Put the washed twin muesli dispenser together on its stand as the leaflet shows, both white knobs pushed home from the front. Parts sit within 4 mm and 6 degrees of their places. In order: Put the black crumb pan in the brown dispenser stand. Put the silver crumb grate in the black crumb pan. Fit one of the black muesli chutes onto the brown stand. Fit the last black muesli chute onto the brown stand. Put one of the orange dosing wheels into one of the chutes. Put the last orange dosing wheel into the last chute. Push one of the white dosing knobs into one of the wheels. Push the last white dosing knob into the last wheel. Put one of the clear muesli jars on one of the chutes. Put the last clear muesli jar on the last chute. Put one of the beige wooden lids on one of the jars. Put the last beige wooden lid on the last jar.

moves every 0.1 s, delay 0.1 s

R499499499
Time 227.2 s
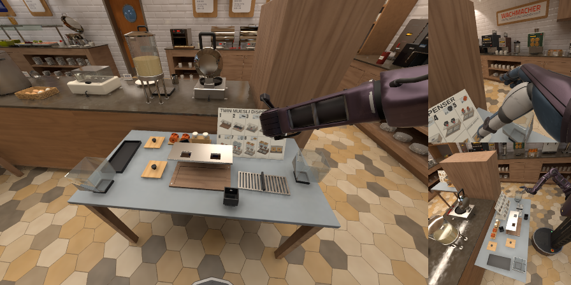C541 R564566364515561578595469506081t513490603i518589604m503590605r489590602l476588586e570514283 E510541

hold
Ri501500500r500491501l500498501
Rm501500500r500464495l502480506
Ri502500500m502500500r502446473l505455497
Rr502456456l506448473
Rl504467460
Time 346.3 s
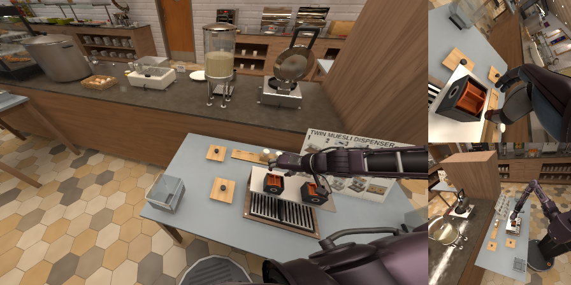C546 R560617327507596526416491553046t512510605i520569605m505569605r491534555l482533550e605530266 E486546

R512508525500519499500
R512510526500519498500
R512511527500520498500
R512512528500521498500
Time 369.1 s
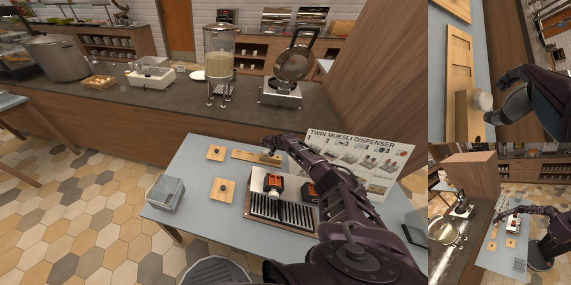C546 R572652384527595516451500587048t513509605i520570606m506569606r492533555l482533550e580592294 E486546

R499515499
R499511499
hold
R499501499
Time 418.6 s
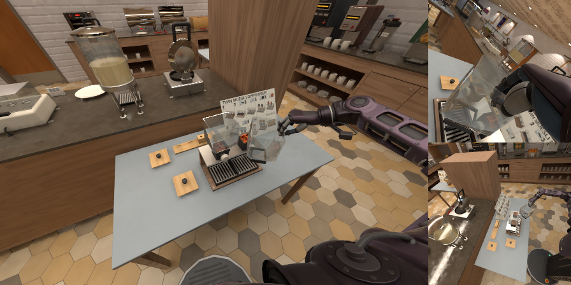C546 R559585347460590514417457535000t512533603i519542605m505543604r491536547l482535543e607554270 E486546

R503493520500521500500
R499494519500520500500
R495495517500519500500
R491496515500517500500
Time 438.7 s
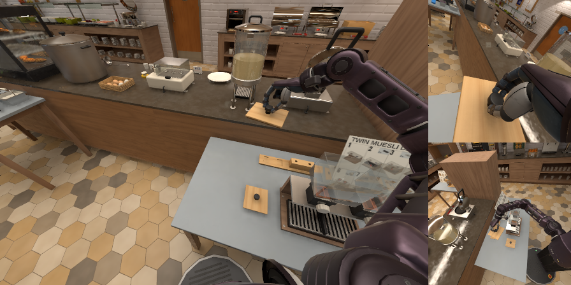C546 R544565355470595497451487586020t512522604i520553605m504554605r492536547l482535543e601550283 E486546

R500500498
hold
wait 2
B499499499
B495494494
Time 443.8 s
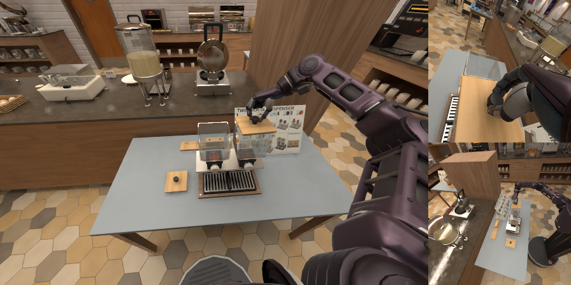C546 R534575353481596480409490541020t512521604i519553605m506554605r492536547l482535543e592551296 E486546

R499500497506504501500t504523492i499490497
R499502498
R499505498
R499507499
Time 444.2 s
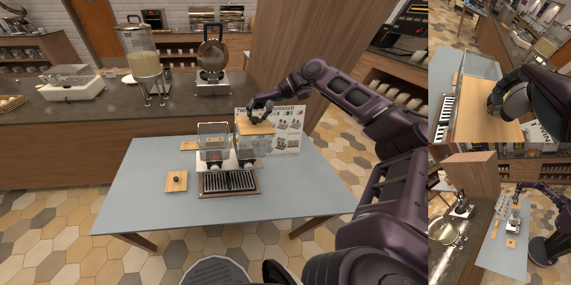C546 R534576353479597487411487544020t513521604i520553605m506554605r492536547l482535543e594552294 E486546

R499507499
R499506499
R499506499
R499505499
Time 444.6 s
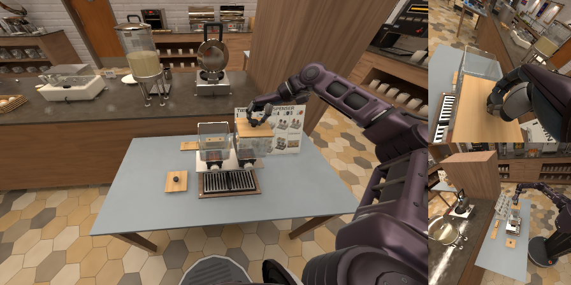C546 R534579353479597487411487543020t514522604i520553605m506554605r492536547l482535543e594553293 E486546

R499505499
R499504498
hold
hold
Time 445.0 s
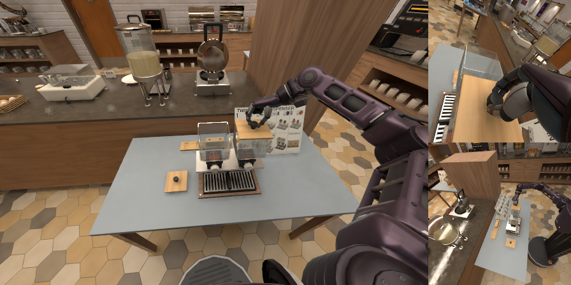C546 R534581353479597487411487543020t513522604i520553605m506554606r492536547l482535543e594553293 E486546

hold
Rt501511497i499494498m499495498
Rt499500500i500499500m500499500
Rt500498500i500502500m500502500
Rt500496500i500505500m501504500
Rt500492500i500512500m500511500r500500501l500500501
Rt500492500i500510500r500497503l501498502
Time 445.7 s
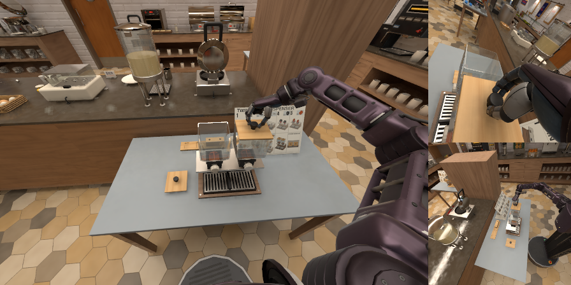C546 R534581353479597487411487543027t513518604i520557605m506557606r492536547l482535543e595553293 E486546

Rt500497500i500506500m500506500r500499504l500498504
Rr500497504l500499503
Rr500500506l500500502
Rl500501503
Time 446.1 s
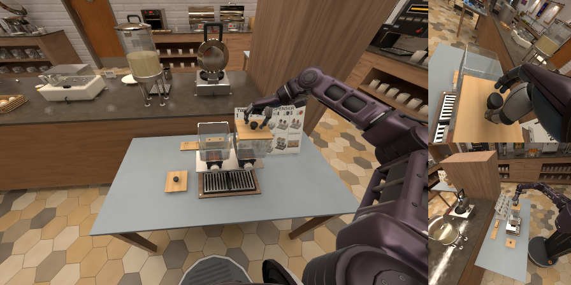C546 R534581353479597487411487543039t513513604i520565606m506565606r492534551l482533546e595553293 E486546

R499497499
R499491499r500500501l500500501
R499484499l501499502
R499478499
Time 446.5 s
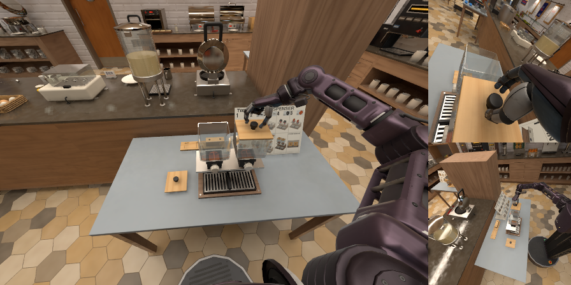C546 R534579353479597487411487544039t513514604i520565606m506565606r492534555l482534549e594552293 E486546

R493478499500501499500
R483483498500503500500
R469490497500505500500
R456495496500508501500e492493508
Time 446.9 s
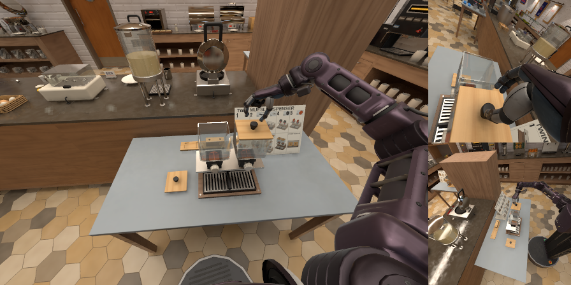C546 R530572353479597487412487546039t513514604i520565606m506565606r492534555l482533550e592550296 E486546

R447499495500511501500e490493510
R443501494500513501500
R440503493500514501500
R439505494501514501500
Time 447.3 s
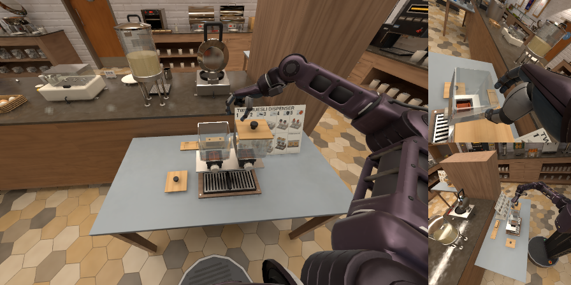C546 R510571352477597490420487558039t513514604i520565606m506565606r492534555l482533550e587547301 E486546

R439509494501514502500
R440513494501514502500
R444517494500514502500
R449521494500514501500
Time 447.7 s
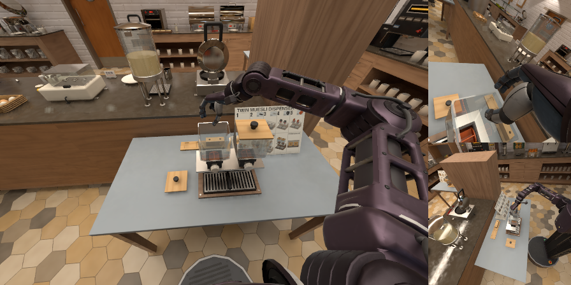C546 R488575350474596495432485572039t513514604i520565606m506565606r492534555l482533550e574546310 E486546

R455526495500514501500e464506519
R458530495501513501500e464510517
R460536495501513502500
R461543495501514501500
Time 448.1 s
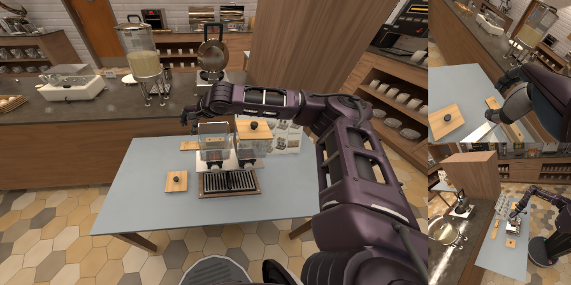C546 R470586348472596500446484582039t513514604i520565606m506565606r492534555l482533550e560550317 E486546

R465547496501514501500
R470548496501514501500
R477548497501513501500e468532503
R481548497501511501500
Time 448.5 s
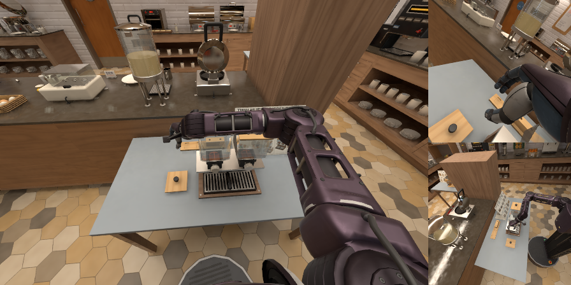C546 R458603347471596506462483591039t513514604i520565606m506565606r492534555l482533550e546563320 E486546

R483550498501510501500
R484554498501511501500
R486557498501511500500e474538490
R488559497501511500500e474538487
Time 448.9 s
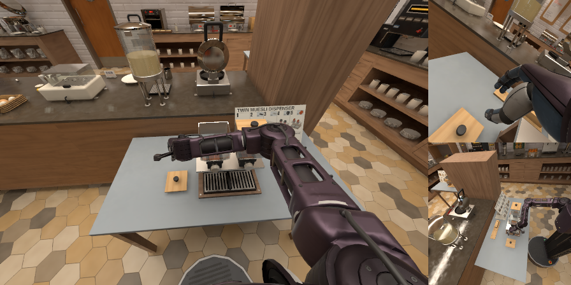C546 R451623347471595511475482595039t513514604i520565606m506565606r492534555l482533550e536576318 E486546

R490558498501510500500e476535485
R492555498501510501500e478534484
R494548499501508501500
R496541499500505500500
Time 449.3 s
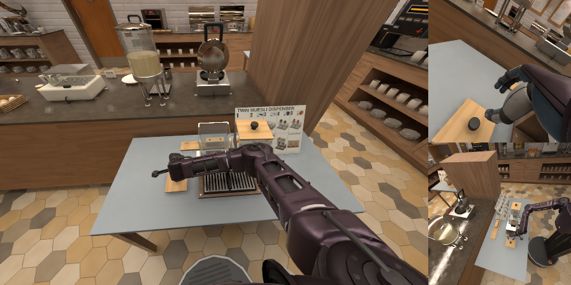C546 R448645347472595515488481597039t513514604i520565606m506565606r492534555l482533550e527590312 E486546

R498532499500503500500
R499525499
R500515499
hold
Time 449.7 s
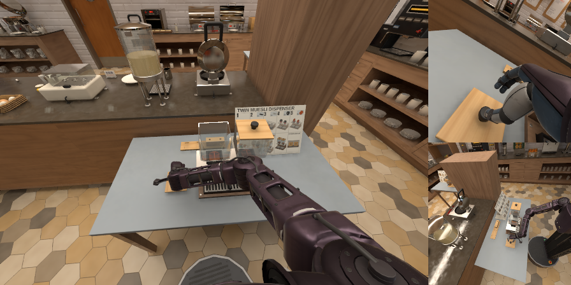C546 R447657347473595516492481598039t513514604i520565606m506565606r492534555l482533550e524595308 E486546

R500501499
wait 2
R499500499
R499501499t500499500i500501500m499501499
R500508499
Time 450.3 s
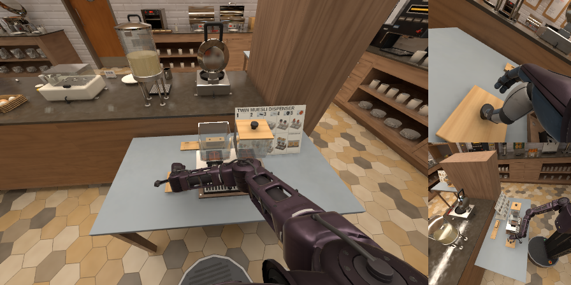C546 R447658347473595516492481598039t513514604i520565606m506565606r492534555l482533550e523596308 E486546

R501516499
R501520499501500499500e492507493
R500520499e491506493
R499515499
